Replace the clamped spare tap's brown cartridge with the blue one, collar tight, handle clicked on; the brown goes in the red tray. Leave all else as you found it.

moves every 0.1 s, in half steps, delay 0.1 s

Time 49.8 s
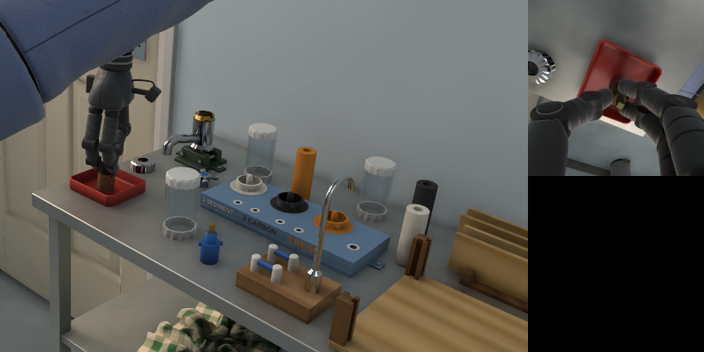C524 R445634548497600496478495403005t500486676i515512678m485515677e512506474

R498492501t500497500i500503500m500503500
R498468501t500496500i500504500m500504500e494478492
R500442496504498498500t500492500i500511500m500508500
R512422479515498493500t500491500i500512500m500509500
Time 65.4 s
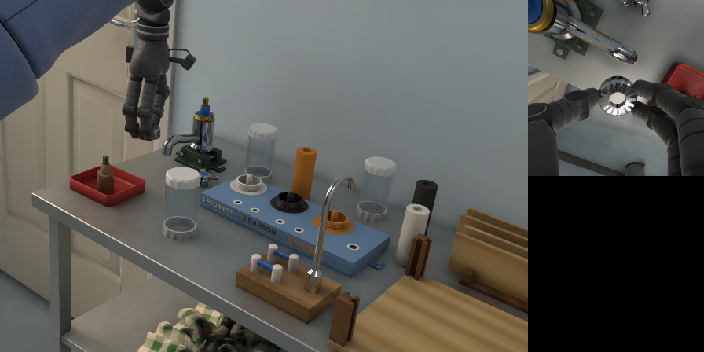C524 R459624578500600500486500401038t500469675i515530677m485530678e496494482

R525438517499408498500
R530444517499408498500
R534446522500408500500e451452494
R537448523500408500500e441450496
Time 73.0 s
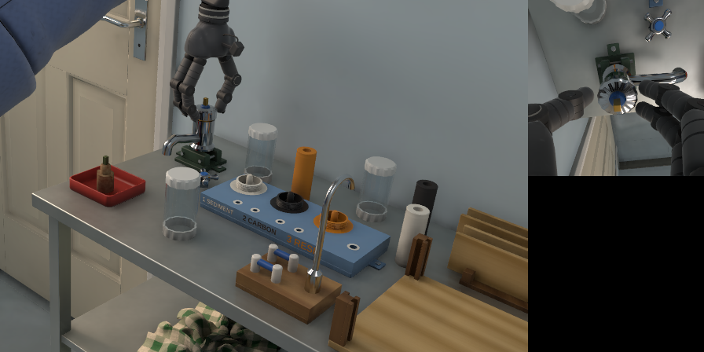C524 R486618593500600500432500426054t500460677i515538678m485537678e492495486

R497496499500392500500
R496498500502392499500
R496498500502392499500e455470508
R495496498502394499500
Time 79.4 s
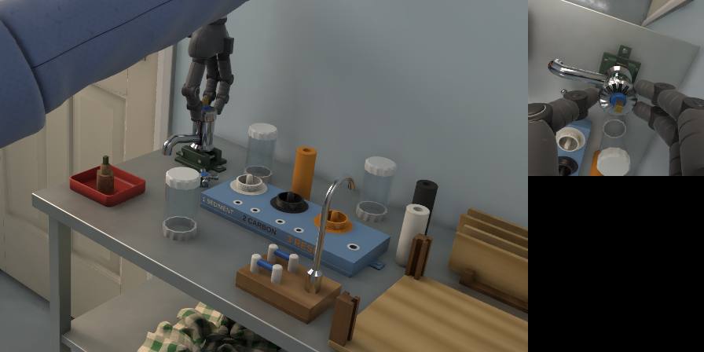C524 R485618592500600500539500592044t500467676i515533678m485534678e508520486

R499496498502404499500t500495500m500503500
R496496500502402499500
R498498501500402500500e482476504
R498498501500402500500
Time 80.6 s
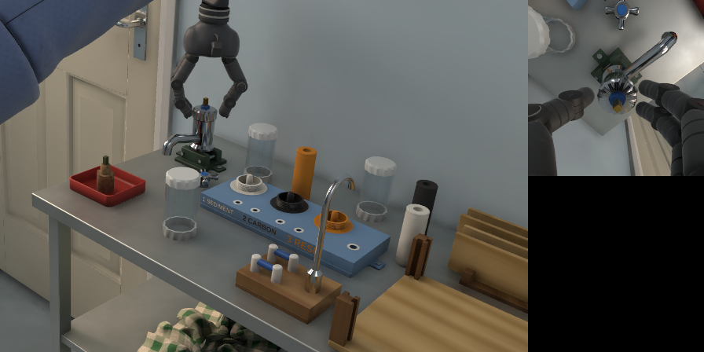C524 R486618592499600499403499477054t500461676i515537678m485537678e497500486

R496498502502394499500
R496494500502392499500
R496496500502392499500
R496496500500392500500e458472509
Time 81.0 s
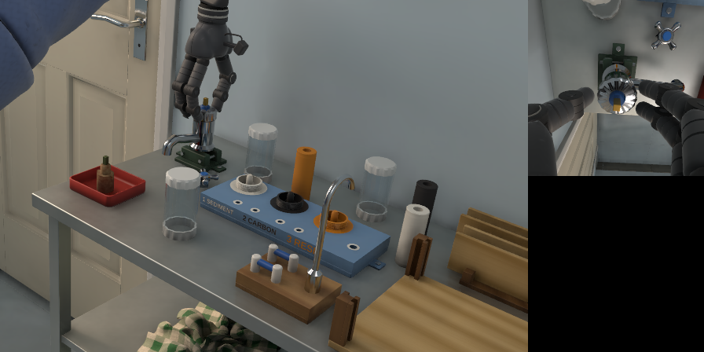C524 R485618593500600500448500414054t500461676i515537678m485537678e490492486

R496498500500392500500
R496498500502394499500
R496496500502394499500
R497496499500400500500e475490507
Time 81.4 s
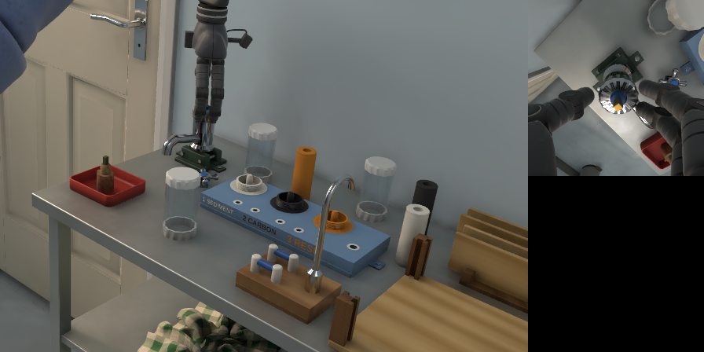C524 R485618593500600500527500404054t500461676i515538678m485537678e480485487

R497496499500404500500e494502505
R499498498500406500500e503508503
R497498497502406499500e504508505
R495498498500428500500
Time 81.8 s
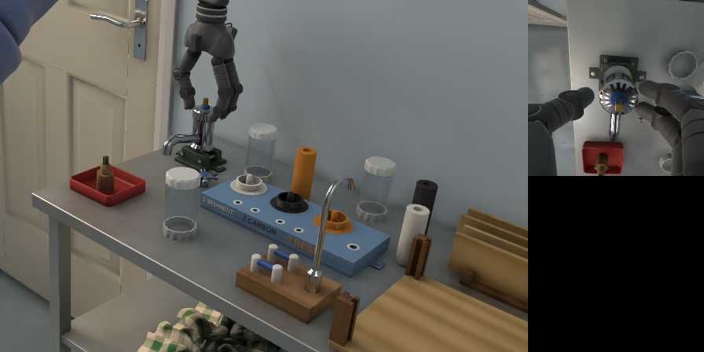C524 R485618593500600500585500448054t500461676i515538678m485537678e477482487

R497498499500466500500e501508506
R497498499
hold
hold
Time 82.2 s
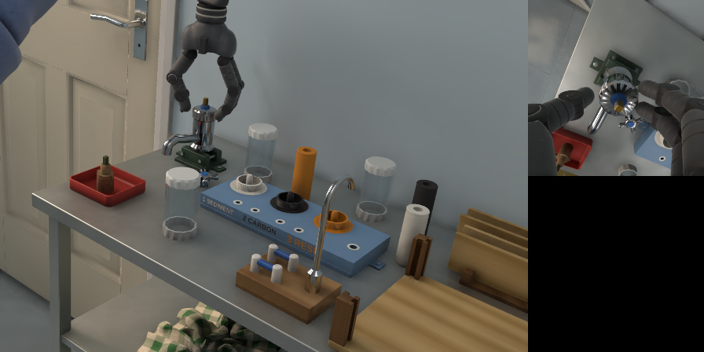C524 R485618593500600500598500479054t500461676i515538678m485537678e477482487

R497496499500500500500
Rt500504500i500495500m500496500
Rm500495500
R497498499500502500500t500505500i500494500e511516506
Rt500504500i500495500m500495500e514518507
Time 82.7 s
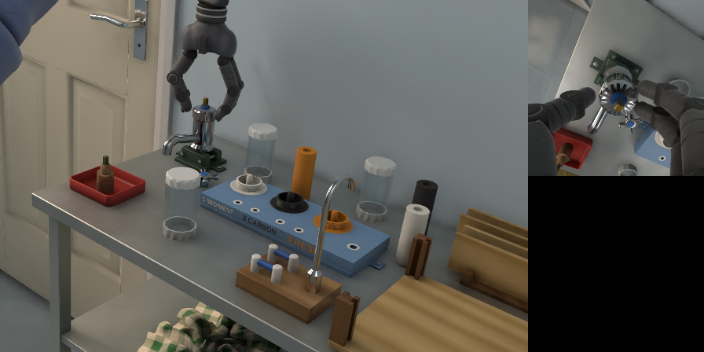C524 R485618592500600500598500479048t500464676i515534678m485535678e477482487

R497498499500504500500t500504500i500499500m500501500
Rt500504500
R496498500500504500500t500506499i500494499m500495499
R496498500500508500500t500519494i500482495m500483496
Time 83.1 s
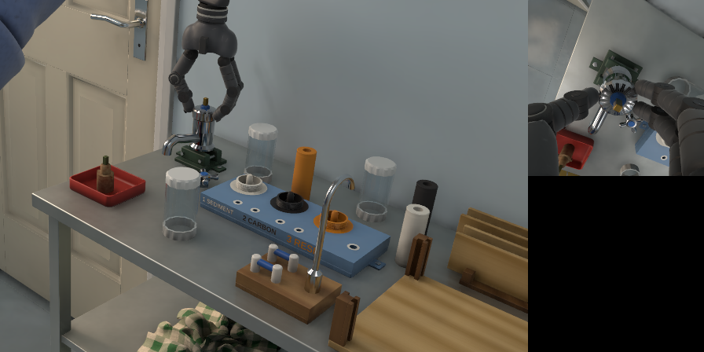C524 R485618592500600500597500476043t500468676i515532678m485534678e479483486

R497498499500520500500t500530487i500472490m500473491
R498496501500554500500t500533485i500469489m500471490
R498496501500588500500t500534485i500469489m500471491
R498496501500604500500
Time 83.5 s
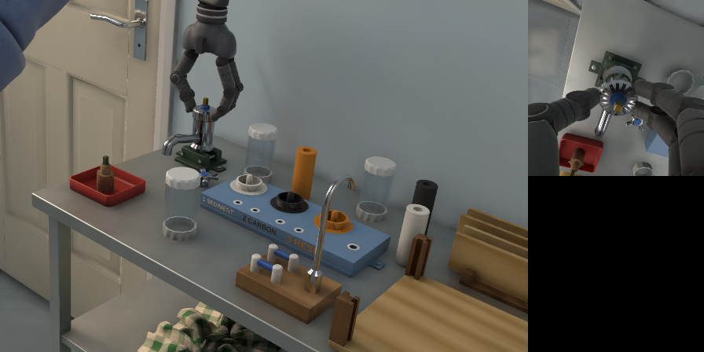C524 R485618593500600500590500457038t500471676i515530678m485531677e482485486

R497496499500608500500
R497496499500608500500
R497496499500608500500
R497496497500608500500e533544505
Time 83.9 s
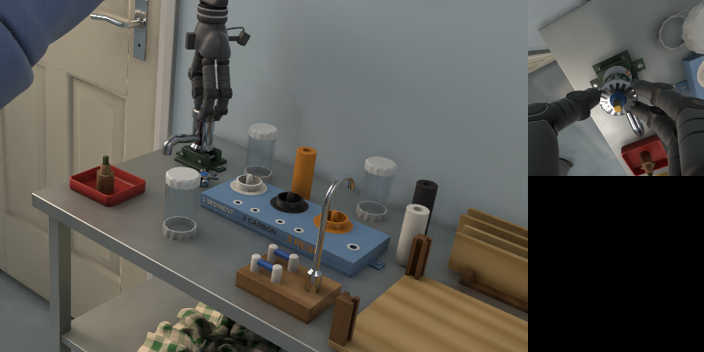C524 R485618593500600500532500405038t500470676i515530678m485531678e490493486

R497498497500608500500
R497498497500606500500
R497496497500604500500e526542503
R495496498500602500500
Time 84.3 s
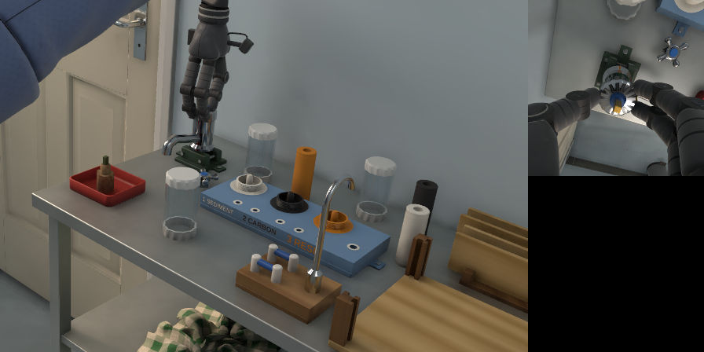C524 R486618593500600500454500411038t500470676i515530678m485530678e498502486

R495498498500602500500
R495496498500604500500
R495498498500602500500e514536507
R495498498499602498500
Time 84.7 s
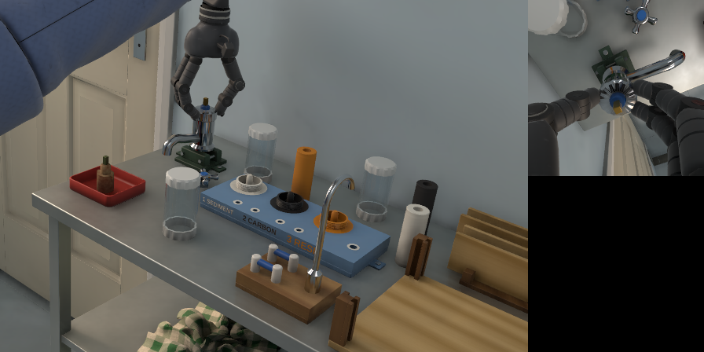C524 R486618592499600500405499469038t500470676i515529678m485530678e503510486

R495498498499600498500
R496498500500598500500
R496498500500596500500e508530507
R496498500500598500500
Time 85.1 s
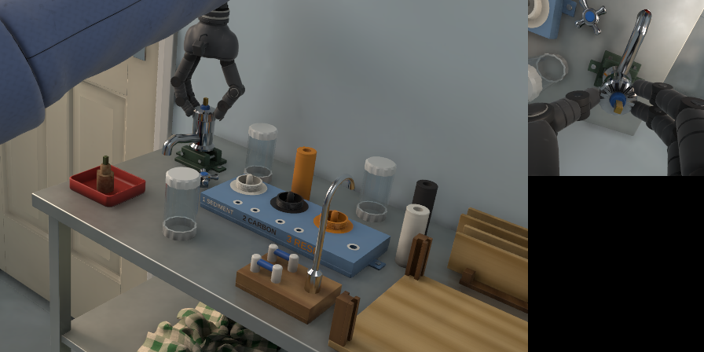C524 R486618592500600500409499542037t500470676i515529678m485530678e507516486

R496498500499598498500
R496498500497596499500
R496498500498596501500e500520509
R496498500500594500500e498508505
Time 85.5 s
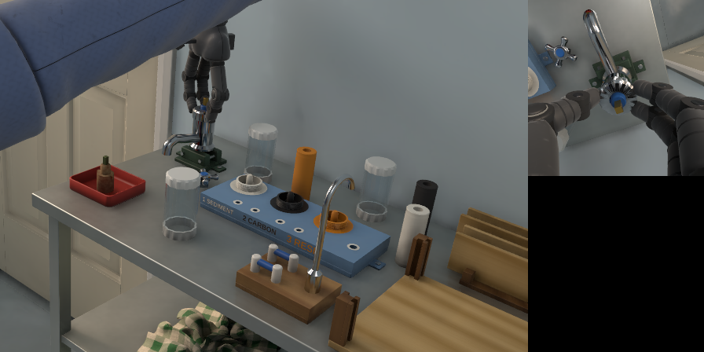C524 R485618592500600500461500592037t500470676i515529678m485530678e509522486

R496498500500592500500e494504507
R498498501500594500500e493506510
R498498501498572501500
R498498501498534501500
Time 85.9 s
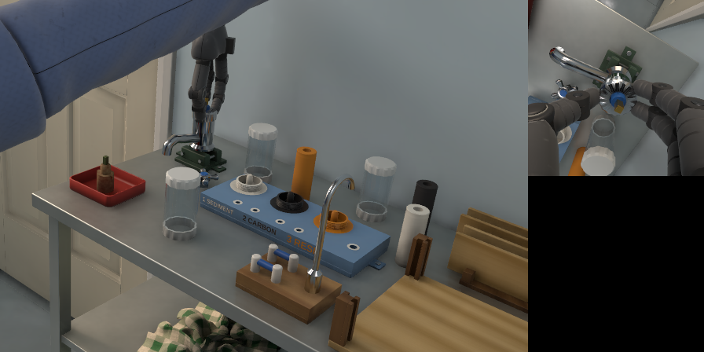C524 R485618592500600501531499595037t500470676i515529678m485530678e509522486

hold
hold
R497498499500498500500t500527490i500478493m500480494e493490503
R497498499500494500500t500509497i500492498m500493498e490484502
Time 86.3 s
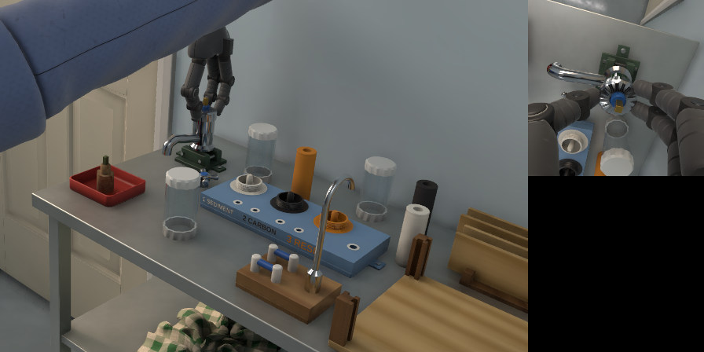C524 R485618592500600500545500589037t500470676i515529678m485530678e509523487

R500498500500492500500t500499500i500501500m500501500e493492503
R500498500500484500500t500498500i500502500m500502500
R499498498500452500500t500498500i500503500m500503500
R497498499500420500500t500497500i500504500m500504500
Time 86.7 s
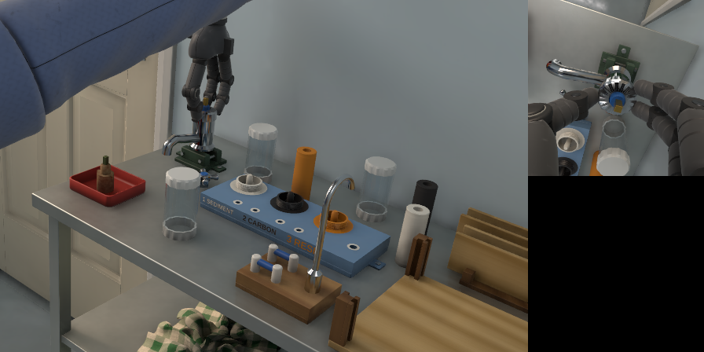C524 R485618592500600500540499592042t500467676i515531678m485532678e508520486

R497496499500404500500t500495500i500506500m500506500e485478505
R497496499500402500500t500494500m500504500
R497496499500402500500t500497500i500503500
R498496501500402500500e480474505
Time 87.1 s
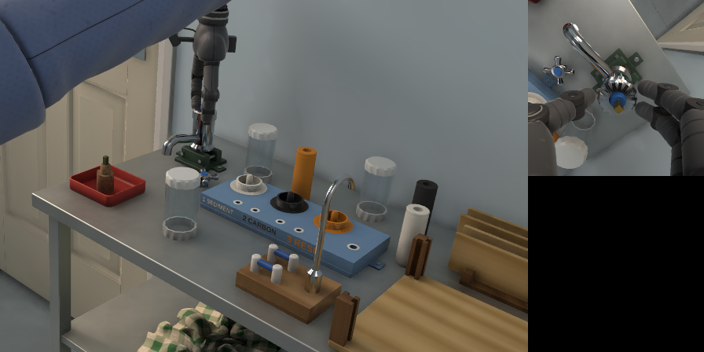C524 R485618592500600500475500597053t500462676i515537678m485537678e506515486

R498498501500402500500
R498496501502400499500
R498496501502398499500e478470504
R498496501499398498500
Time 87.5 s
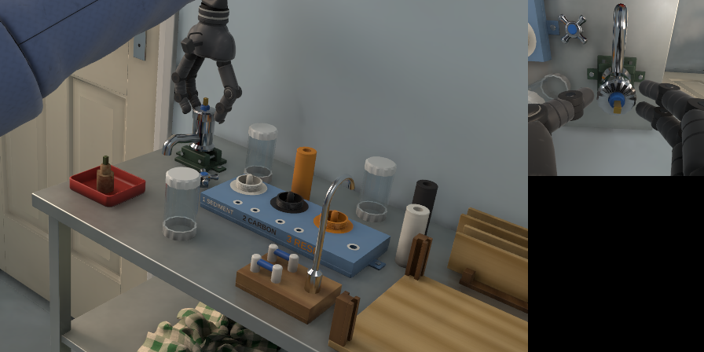C524 R485618592499600500415499553055t500461676i515538678m485538678e503509485

R496496500499396498500
R496498500500396500500
R498498501500396500500e473472504
R496496502502396499500
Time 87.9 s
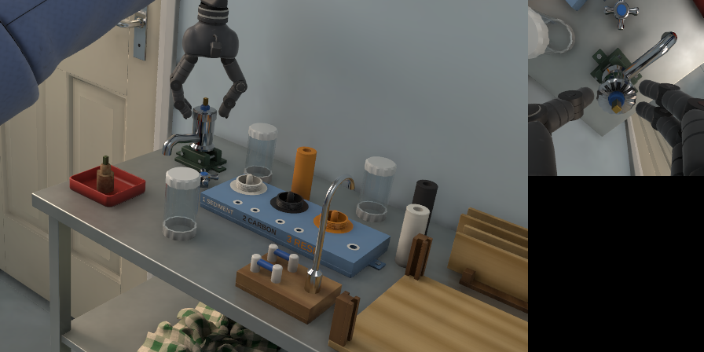C524 R485618592500600499403500477055t500461676i515538678m485538678e497501486

R496496502502394499500e465466505
R496496500500394500500
R496496500500392500500
R496496500500392500500
